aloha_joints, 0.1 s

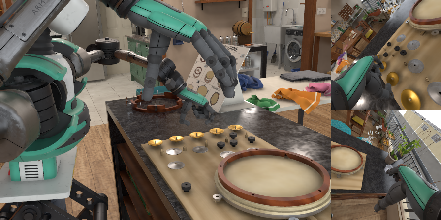R joints 100 104 -42 129 96 -102 41, 302 -394 328, 5 -2 -100, 96 -29 5, 96, tips 15 -12 123, 21 106 124, 4 106 125, -13 107 122, -28 104 102. L joints 103 62 -103 126 57 -63 63, 469 153 57, -1 0 -100, -98 18 1, 31, tips 16 -15 108, 16 -79 108, 6 -44 74, -10 -40 66, -22 -40 59. Torso joints 279. Base. Camera 193 -840 444, 16 94 -30, 98 -19 -6
[1.792, 1.081, -1.799, 2.195, 0.991, -1.094, 1.103, 0.33, 0.016, -0.015, 0.108, 0.016, -0.079, 0.108, 0.006, -0.044, 0.074, -0.010, -0.040, 0.066, -0.022, -0.040, 0.059, 1.738, 1.812, -0.732, 2.251, 1.670, -1.772, 0.711, 1.00, 0.015, -0.012, 0.123, 0.021, 0.106, 0.124, 0.004, 0.106, 0.125, -0.013, 0.107, 0.122, -0.028, 0.104, 0.102, 0.279, 0.000, 0.000, 0.000]

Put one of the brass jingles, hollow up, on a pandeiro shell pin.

[1.767, 1.109, -1.810, 2.190, 0.995, -1.002, 0.991, 0.32, 0.016, -0.015, 0.108, 0.016, -0.079, 0.108, 0.006, -0.044, 0.074, -0.010, -0.040, 0.066, -0.021, -0.040, 0.060, 1.738, 1.812, -0.731, 2.251, 1.670, -1.772, 0.711, 1.00, 0.015, -0.012, 0.123, 0.021, 0.106, 0.124, 0.004, 0.106, 0.125, -0.013, 0.107, 0.122, -0.028, 0.104, 0.102, 0.279, 0.000, 0.000, 0.000]
